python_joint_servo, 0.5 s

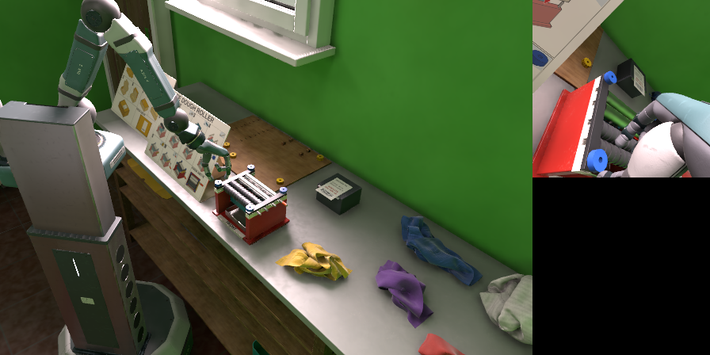R joints 86 18 139 -18 -26, 87 -438 1027, -25 -13 -96, 40 -92 1, 21, tips 15 21 124, 15 71 125, 6 43 74. Torso joints 747. Base. Camera -1051 -747 1890, 80 11 -59, 15 -99 2
arm.servo_j([1.508, 0.319, 2.423, -0.311, -0.447])
arm.gripper.move(0.021)
arm.move_thumb(0.015, 0.021, 0.124)
arm.move_index(0.015, 0.071, 0.125)
arm.move_middle(0.006, 0.043, 0.074)
torso.move(0.747)
base.move(0.000, 0.000, 0.000)

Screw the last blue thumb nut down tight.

arm.servo_j([1.492, 0.329, 2.447, -0.372, -0.599])
arm.move_thumb(0.015, 0.022, 0.125)
arm.move_index(0.015, 0.072, 0.126)
arm.move_middle(0.006, 0.044, 0.074)
